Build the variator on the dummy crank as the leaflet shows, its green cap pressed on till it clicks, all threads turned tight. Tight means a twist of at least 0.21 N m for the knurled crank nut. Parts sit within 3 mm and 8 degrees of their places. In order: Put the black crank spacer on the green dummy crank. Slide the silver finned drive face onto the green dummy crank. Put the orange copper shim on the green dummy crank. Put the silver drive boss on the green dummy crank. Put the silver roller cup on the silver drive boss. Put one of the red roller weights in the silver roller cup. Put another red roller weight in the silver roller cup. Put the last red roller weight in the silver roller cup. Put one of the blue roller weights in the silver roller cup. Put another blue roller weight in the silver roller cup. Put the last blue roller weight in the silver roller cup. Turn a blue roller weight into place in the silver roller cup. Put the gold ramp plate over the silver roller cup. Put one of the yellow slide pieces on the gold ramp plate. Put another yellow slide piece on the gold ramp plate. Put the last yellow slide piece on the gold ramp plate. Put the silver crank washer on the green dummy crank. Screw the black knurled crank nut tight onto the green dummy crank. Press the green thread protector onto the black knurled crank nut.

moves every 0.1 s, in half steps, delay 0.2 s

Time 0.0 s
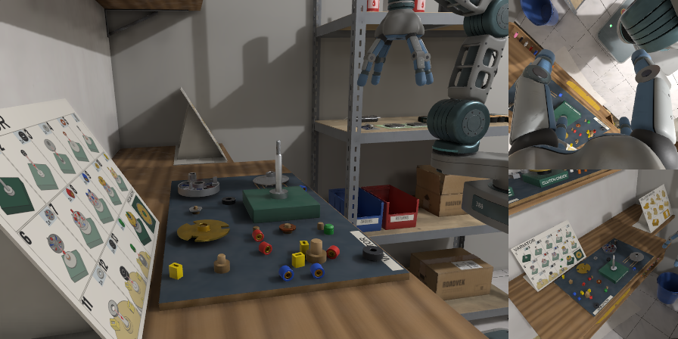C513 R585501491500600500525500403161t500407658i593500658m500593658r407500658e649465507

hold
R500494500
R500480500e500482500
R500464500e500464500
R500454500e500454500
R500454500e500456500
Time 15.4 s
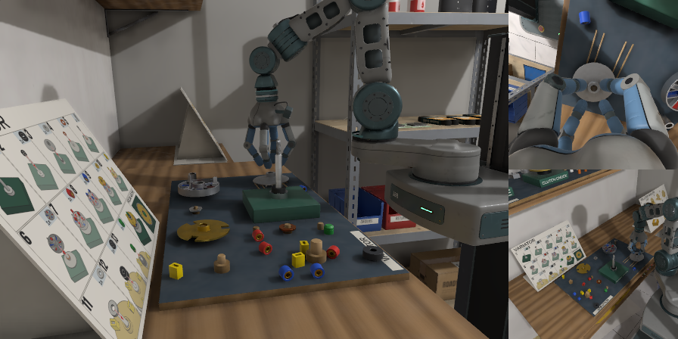C513 R507553502505600500404504527038t500471657i529500658m500529658r471500658e565451488

R500540500
R500532500
R501518502
R500506500
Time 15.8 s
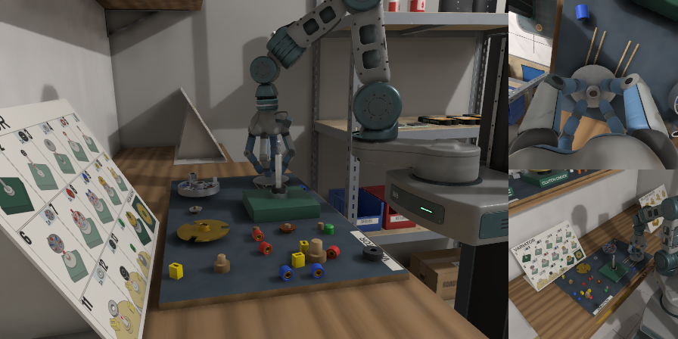C513 R507560502504600501404504527038t500471657i529500658m500529658r471500658e561451489

hold
hold
Rt500505500i494500500m500495500r506500500
hold
Rt500505500m500495500
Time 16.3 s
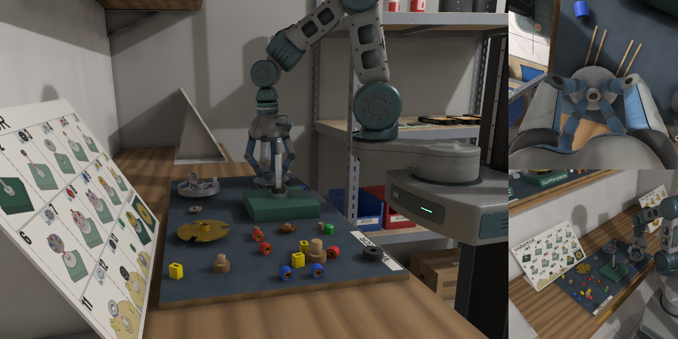C513 R507561502504600501404503527038t500471657i529500658m500529658r471500658e560451489

Rt500505500i494500499m500495500r507500499
Rt500505500i494500499m500495500r507500499
Rt500505500i494500500m500495500r507500499
R500504500t500506500i495500500m500494500r506500500
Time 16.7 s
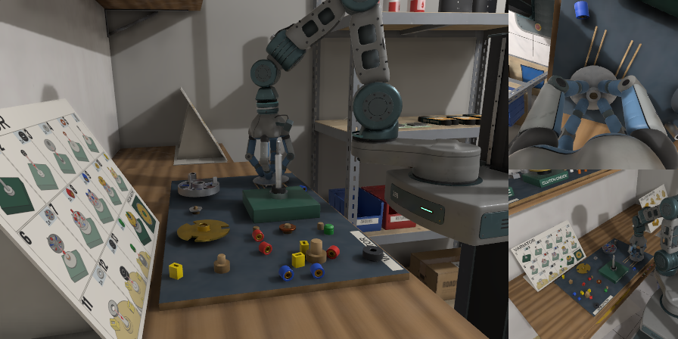C513 R507561502504600501404503527029t500476658i525500658m500524658r475500658e560451489

Rt500506500i501500500m500499500r501500500
Rt500502499i498500499m500497499r502500499
Rt500506496i490500495m500489494r510500495
Rt500511494i481500491m500480490r518500491
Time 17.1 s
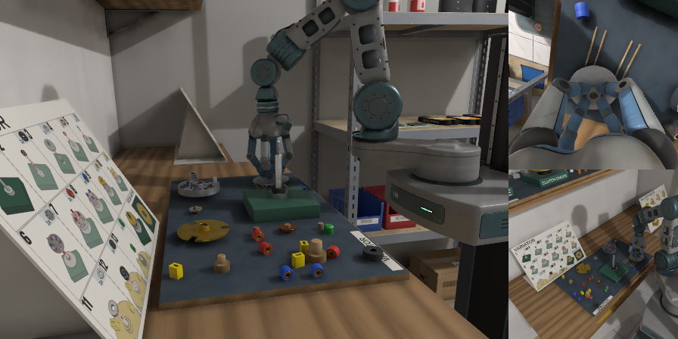C513 R507560502504600501404504527022t500481659i521500658m500522659r480500659e560451489

Rt500515492i477500488m500475487r523500487
Rm500477488
Rr522500488
R500496500
R500478500
R501452486500496500500
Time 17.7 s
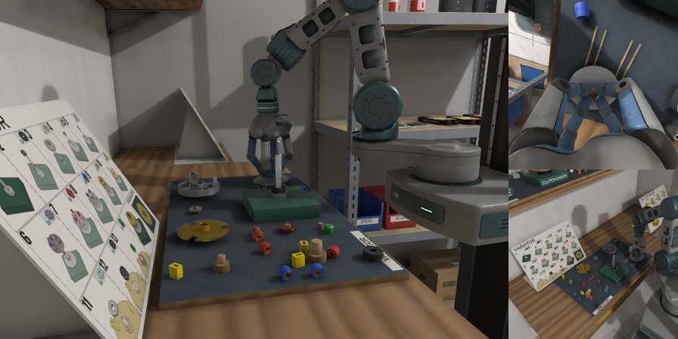C513 R507561502504600501404503527019t500482657i519500657m500520658r481500657e560451489

R503430461501490502500
R502420435501484502500
R502418418500476500500
R502418411498472501500
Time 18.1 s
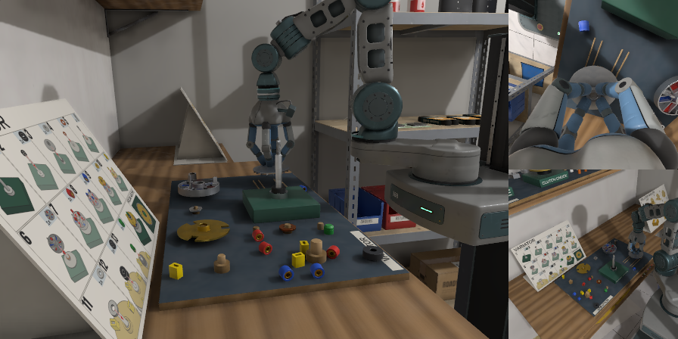C513 R508550497503600501402502522019t500482657i519500657m500520658r481500657e567450486

R505420407498468501500
R505420407498466501500
R504422406498466501500
R504434401497470499500
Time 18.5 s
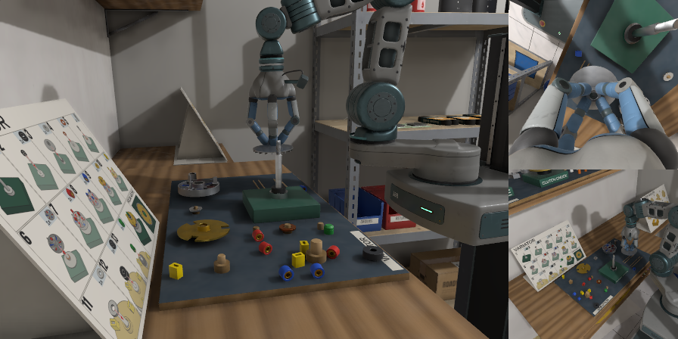C513 R508532478501600501400501501019t500482657i519500657m500520658r481500657e577451481

R504456397497474499500
R504478406498480501500
R505494424498486501500
R503504448497492499500e486498492
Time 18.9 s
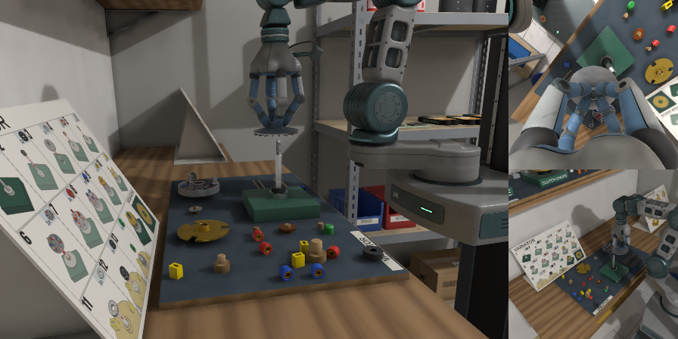C513 R509521459501600501402501482019t500482657i519500657m500520658r481500657e578451477

R500508472
R499506489
hold
hold
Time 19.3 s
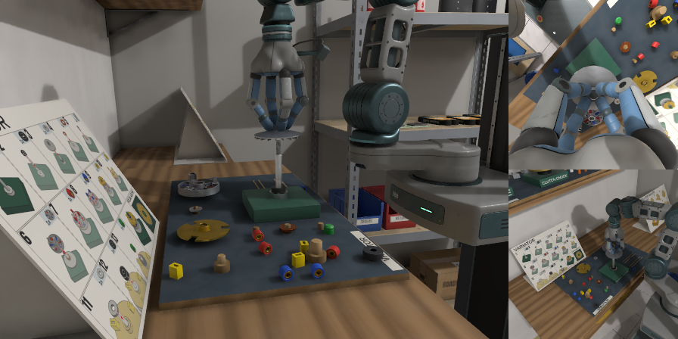C513 R510521447501600500403501475019t500482657i519500657m500520658r481500657e576451475

hold
hold
hold
R502502499501500502500
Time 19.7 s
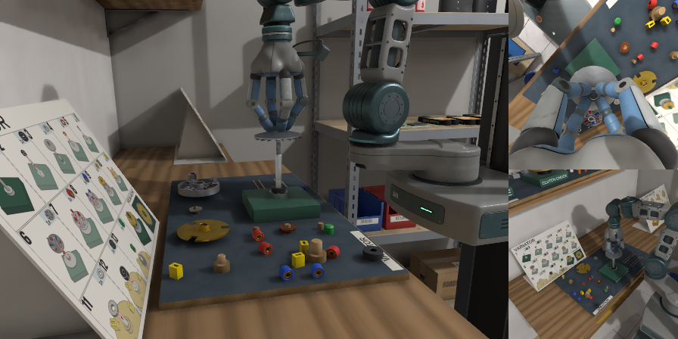C513 R510521447501600500403501475019t500482657i519500657m500520658r481500657e576451475

R502506499
R502514499499500503500
R500526500t500513494i478501488r522501488
R501538502i478501488r522501488
R500548500i478501488r522501488
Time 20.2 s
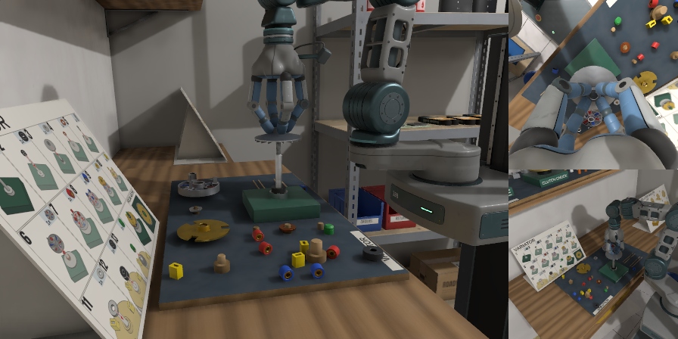C513 R510523447499600500403499475019t500482657i519500657m500520658r481500657e576451475

R500552500i478501488r522501488
R501552502i478501488r522501488
R500552500i478501488r522501488
R500550500i478501488r522501488
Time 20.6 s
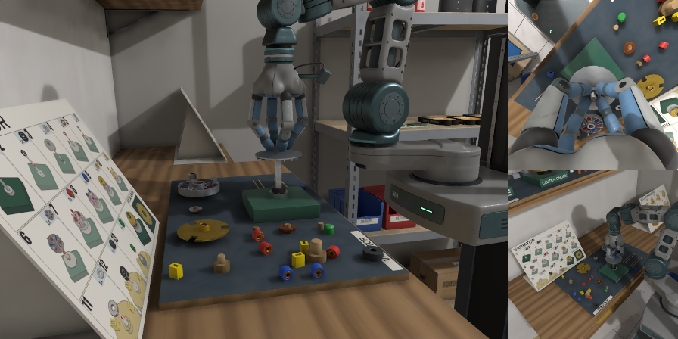C513 R510533447499600500403499475019t500482657i519500657m500520658r481500657e575451474

R500546500i478501488r522501488
R500538500i478501488r522501488
R500526500i478502488r522502488
R500516500i478502488r522502488
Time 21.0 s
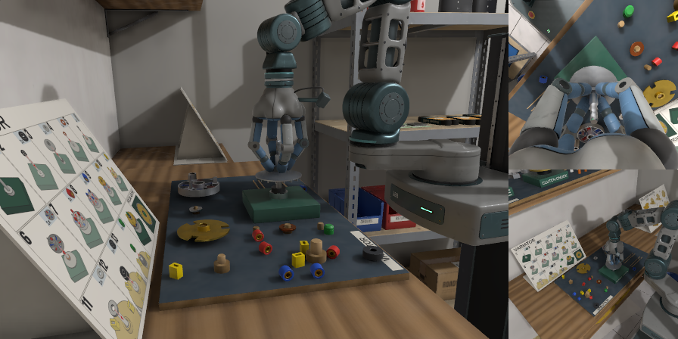C513 R510544447499600500403499475019t500482657i519500657m500520658r481500657e571450473

Ri478502488r522502488
Ri478502489r522502489
Ri478502488r522502488
Ri478502488r522502488
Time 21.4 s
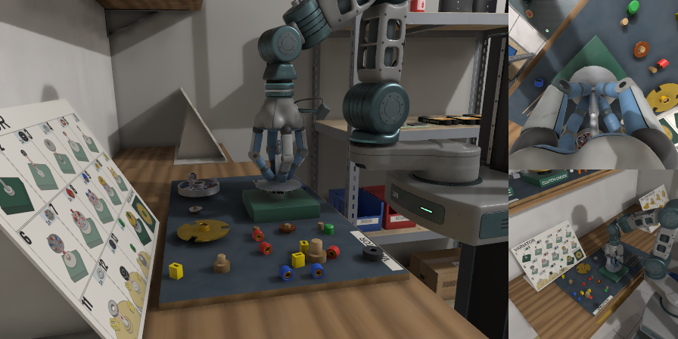C513 R510548447499600499403499475020t500482657i519500658m500520658r481500658e570450472

R500502500t500509495i483501491m500482491r517501491
Rt500503499i494500498m500494498r506500498
Rt500499500i501500500m500501500r499500500
Rt500497500i503500500m500503500r497500500
Rt500495500i505500500m500505500r495500500
Rt500491499i508500499m500508499r492500499
Rt500493500i508500499m500506499r491500499
Rt500496500i505500500m500503500r494500500
R500496500i501500500r499500500
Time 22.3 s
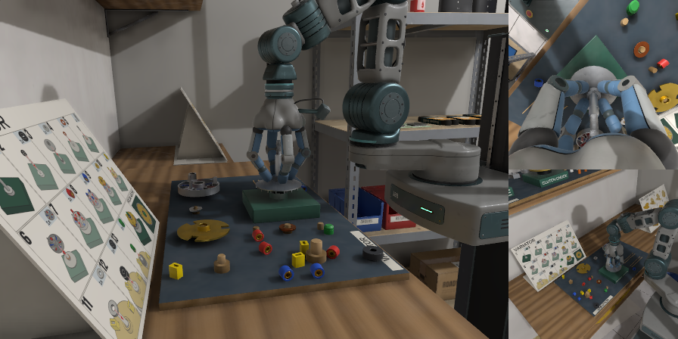C513 R510548447499600499403499475030t500476657i524500658m500525658r477500657e570450472

R500484500
R500466500
R500442500
R500424500
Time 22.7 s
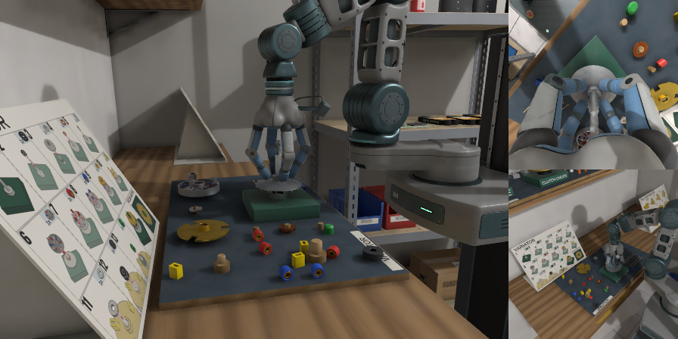C513 R510546447499600499403499475037t500472657i528500657m500528658r472500657e570450472

R501416497
R502418487502498499500
R503440452502490499500
R505470416501482497500
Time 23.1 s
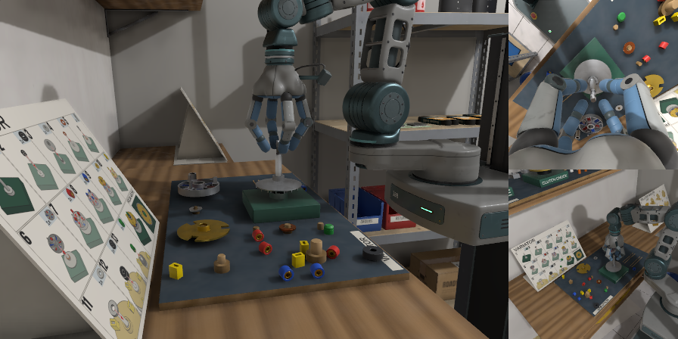C513 R510530446499600499403499475037t500472657i528500657m500528658r472500657e576451474

R504514406501474497500
R505550416500470500500
R506578434500468500500
R504594447500466500500
